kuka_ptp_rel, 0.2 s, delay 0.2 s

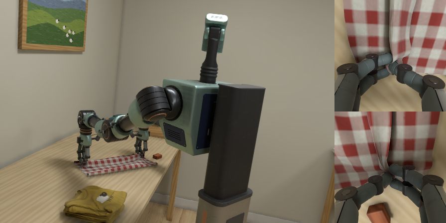R joints 47 -6 49 -4 -96 7, 642 -184 31, -1 0 -100, 100 -5 -1, 0, tips 0 -6 142, 12 6 145, -12 6 144. L joints 52 -7 39 -4 -91 3, 659 169 32, 0 0 -100, -100 5 0, 0, tips 0 6 143, 12 -5 144, -12 -7 144. Torso joints 711. Base. Camera -729 905 646, 72 -66 -19, -65 -75 12

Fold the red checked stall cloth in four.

R: PTP_REL {A1 -0.34, A2 -0.05, A3 0.35, A4 0.01, A5 0.42, A6 0.02}
L: PTP_REL {A1 0.85, A2 0.04, A3 -1.86, A4 0.11, A5 1.00, A6 0.10}
L: GRIP(0.2)
